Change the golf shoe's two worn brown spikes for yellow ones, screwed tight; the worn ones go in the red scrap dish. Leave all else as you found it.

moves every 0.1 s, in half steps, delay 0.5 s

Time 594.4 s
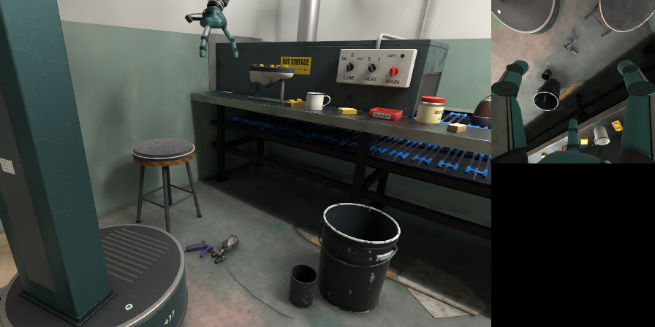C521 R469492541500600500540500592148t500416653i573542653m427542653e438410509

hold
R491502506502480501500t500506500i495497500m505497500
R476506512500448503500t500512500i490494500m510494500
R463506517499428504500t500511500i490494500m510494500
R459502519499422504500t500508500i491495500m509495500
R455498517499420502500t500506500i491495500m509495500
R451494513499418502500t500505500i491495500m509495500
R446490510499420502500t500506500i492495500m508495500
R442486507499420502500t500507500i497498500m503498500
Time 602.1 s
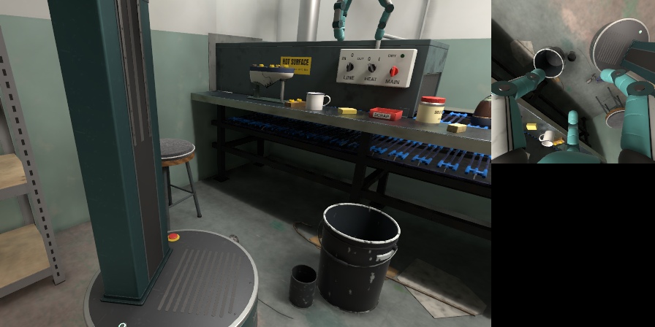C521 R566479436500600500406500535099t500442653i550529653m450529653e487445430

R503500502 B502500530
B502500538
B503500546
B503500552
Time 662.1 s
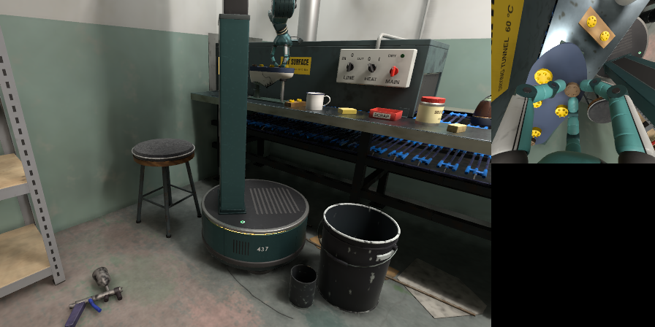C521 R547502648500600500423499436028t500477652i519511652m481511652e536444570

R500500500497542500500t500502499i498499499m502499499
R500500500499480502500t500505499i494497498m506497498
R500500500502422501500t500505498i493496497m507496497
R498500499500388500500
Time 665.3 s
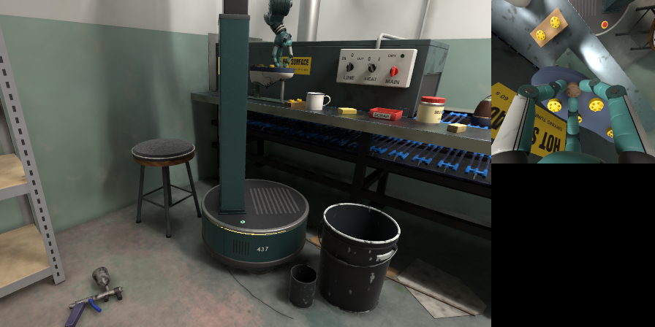C521 R547502648500600500411500545025t500479652i518510652m482510652e534439591

R500500500502386501500t500503499i497498499m504498499
R501500498502396501500t500499500i501500500m499500500
R501500498503426500500t500499500m499501500
R500500500503500500500t500498500i501501500m498501500
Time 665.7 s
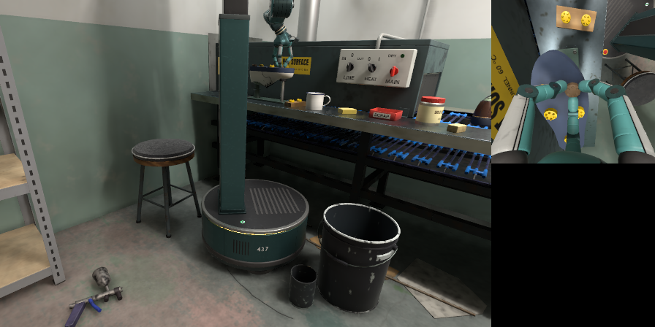C521 R547502648500600499406499467023t500480651i517510651m483510651e535443579

R498498499500566500500
R500498500500602500500
R500498500500616500500
R500498503500620500500
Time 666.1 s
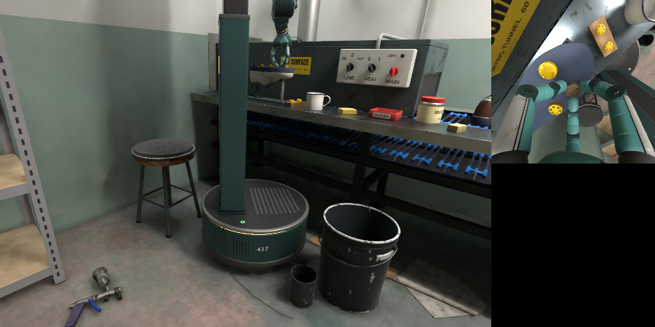C521 R547502648500600499458499409025t500479652i518510652m482510652e536444568

R500498503498622499500t500500501i500500501m500500501
R500500503498622499500t500499500m500500501
R499502502498618499500t500503499i496497498m505497498
R500502500498582499500t500503500i498499500m502499500
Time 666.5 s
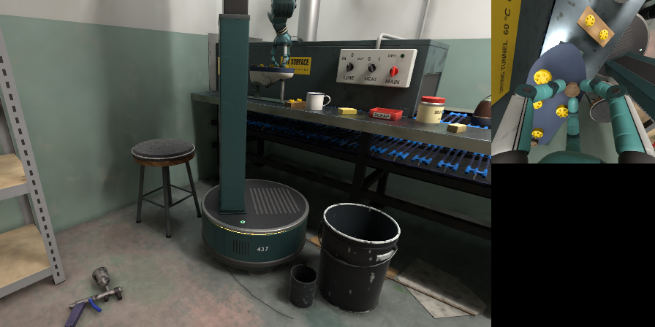C521 R547502648499600500420499440028t500477652i518511652m481511652e536444570

R503500500498530499500t500502500i497498499m503498499
R500500500499466502500t500504498i493496497m507496497
R500500500500412503500t500506497i489494495m511494495
R501500498502386501500
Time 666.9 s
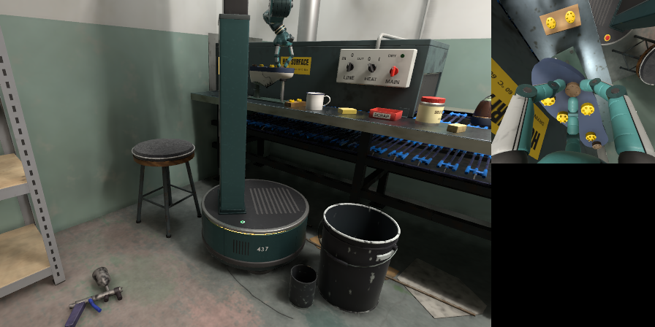C521 R547502648500600501403500524028t500477652i518511652m481511653e534441584

R501500498500380500500m509495496
R500500500500378500500
R500500500502380501500t500505498i492495496m508496496
R501500498503388500500t500502499i497498498m503498498
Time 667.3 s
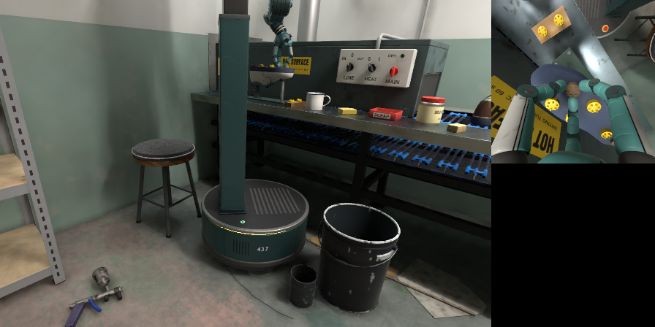C521 R547502648500600500407500538024t500479652i517510652m483510652e534440589

R501500498503396500500t500499500i501500500m499500500
R500500500503416500500t500499500
R500500500502454501500t500498500i501501500m499501500
hold
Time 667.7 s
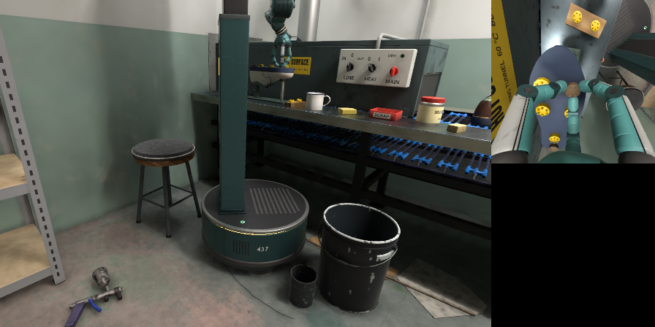C521 R547502648499600498417499445023t500480651i516510652m483510652e535443575

Rm499501500
Rt500501500
hold
hold
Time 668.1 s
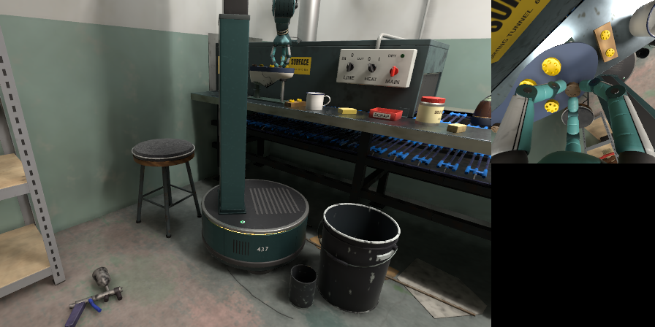C521 R547502648500600500470500405026t500478651i518510652m482510652e536444566

R501500498
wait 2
R501500498500540500500
R501498498498580499500
R499498502498600499500
R499498502500610500500
R499498502501618498500
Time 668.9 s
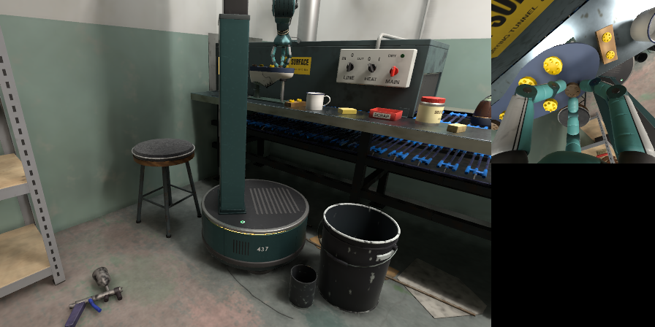C521 R547502648500600500472500404027t500478651i519511652m481511652e536444566

R500498503501622498500
R499500504498622499500t500503501i498499501m499501501
R499502502498620499500t500501500i497498499m503498499
R500502500498594499500t500505499i492496497m509495497
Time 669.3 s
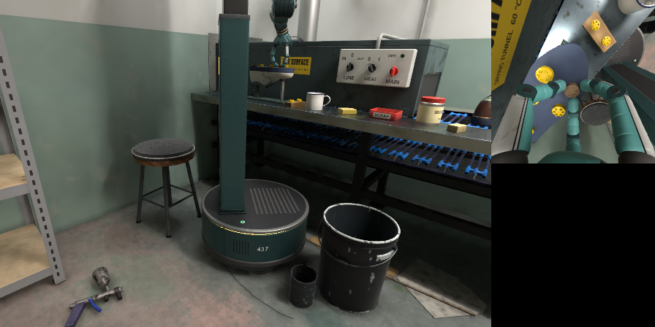C521 R548502648500600499439499421028t500478652i518511652m481511652e536444569

R500502500500548500500t500507497i489494495m512493495
R500500500499486502500i490494495
R500500500499426502500t500505498i492495496m508495496
R500500500499392502500t500503498i494496497m506497497
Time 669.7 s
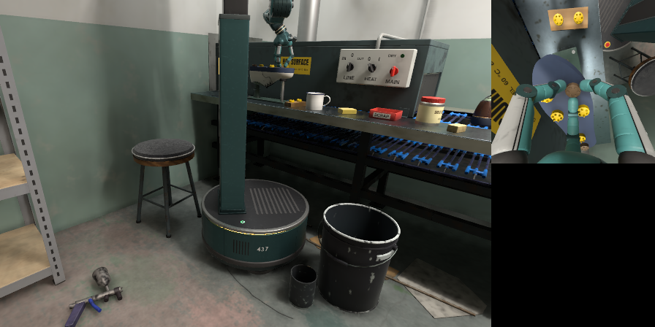C521 R547502648500600500400500507027t500479652i518511652m480511652e534442583

R500500500502380501500t500504498i493496497m507496497
R500500500502380501500t500505498i492495496m508496496
R500500497500380500500t500506498i491495496m509495496
R500500497500384500500t500503499i495497498m505497498
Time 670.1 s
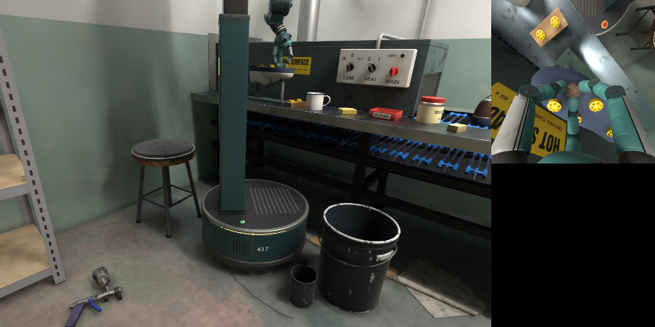C521 R547502648500600500411500546023t500481652i516509652m483510652e534440590

R500500497502394501500t500500499i501500500m500500501
R498500499503414500500t500499500m499500500
R500500497503484500500t500498500i502501500m499501500
R501500498502556501500m498501499
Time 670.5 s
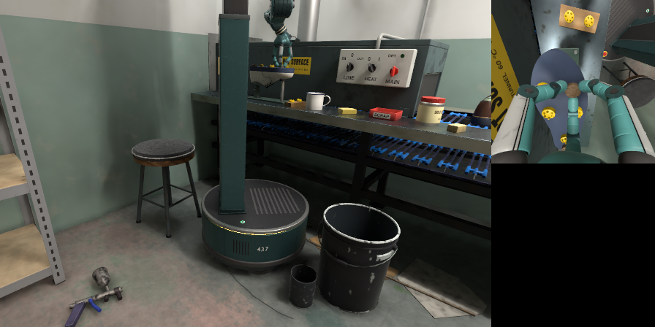C521 R547502648499600499408499461023t500480651i516509652m483510652e535443576

R500498500499598502500
R499498502500614500500
R500498503498620499500
R500500503498622499500t500499501m498501501
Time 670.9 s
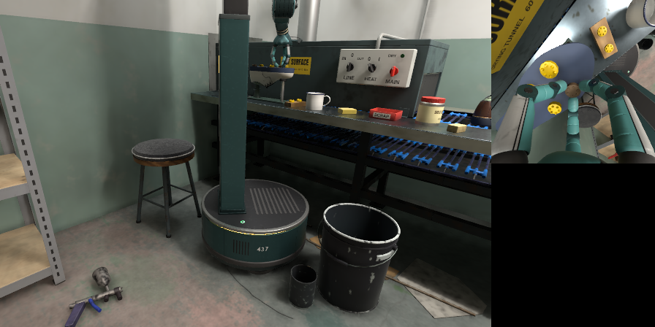C521 R547502648500600499461500408025t500479651i517510652m482511652e536444566

R499500502500622500500t500503501i498499501m502499501
R500502500500620500500
R502502501498590499500m504498500
R502500501498542499500t500503499i495497498m504498499
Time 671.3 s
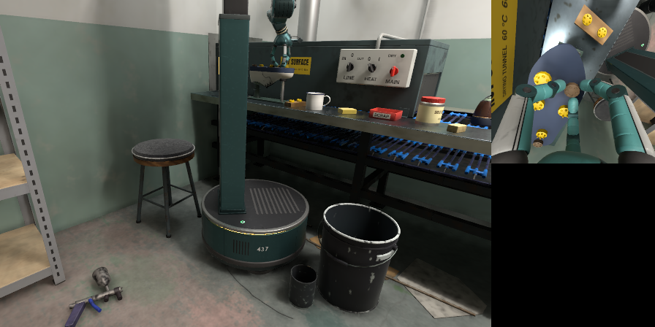C521 R547502648499600500416499445028t500477652i519511652m480512651e535444572

R500500500499480502500t500506497i491495495m508495496
R500500500499422502500m507496496
R498500499500388500500t500504498i493496496m505497497
R498500499500380500500t500505498i492495496m506496497
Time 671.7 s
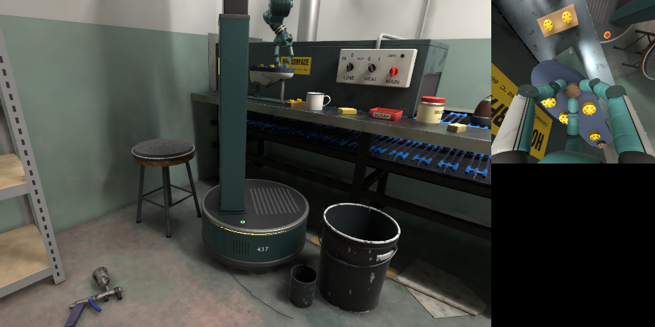C521 R547502648500600501405499531026t500479653i518510653m481511652e534441587

R498500499502378501500t500507497i490494495m509495496
R498500499502378501500
R500500497502384501500t500503499i495497498m504498498
R500500497502394501500t500499500i501500500m499500500
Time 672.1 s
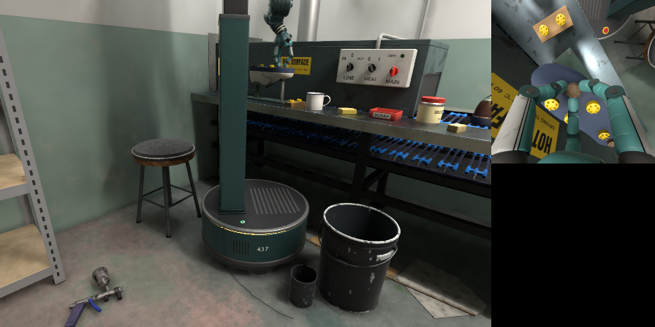C521 R547502648499600500403500524023t500481652i517510652m482510652e534441587

R500500497502410501500m499501500
R500500500503448500500t500498500i502501500m498501500
R500500500502482501500t500498500i502501500m498501500
Ri502501500m498501500
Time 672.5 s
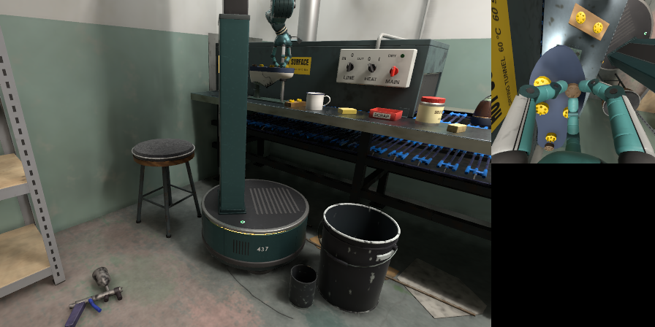C521 R547502648500600499421499439023t500481652i516509652m482510652e535444572

Rt500498500i503501500
R500500500500510500500
R500498500500546500500
R498498499500582500500t500499500
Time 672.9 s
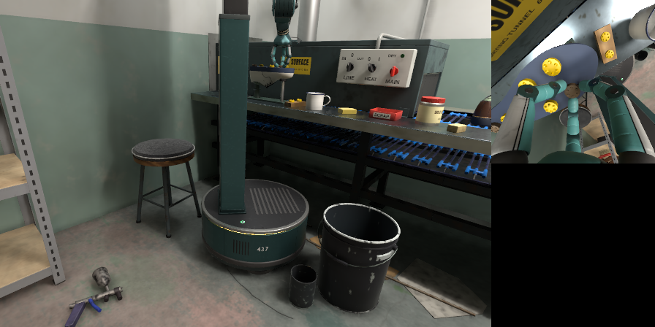C521 R548502648501600500470500405026t500478652i518510652m481511652e536444566

R499496502500604500500
R499496502500614500500
R500498503500620500500i501500500
R500500503498622499500t500501500i499500500
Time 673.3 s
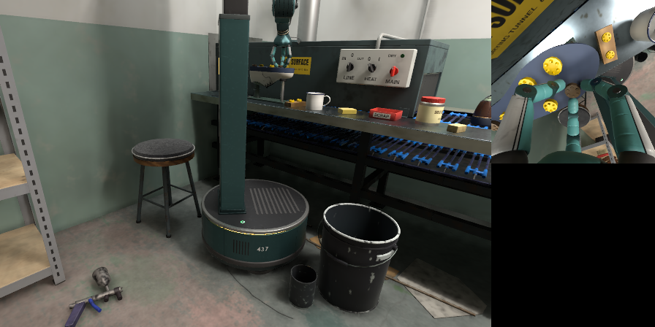C521 R547502648500600500469500405031t500476652i520512652m479512652e536444566

R500502503498620499500t500504500i496498500m503498500
R499502502498618499500t500504500
R500502500498586499500t500504500
Rt500502499i497499499m502499499
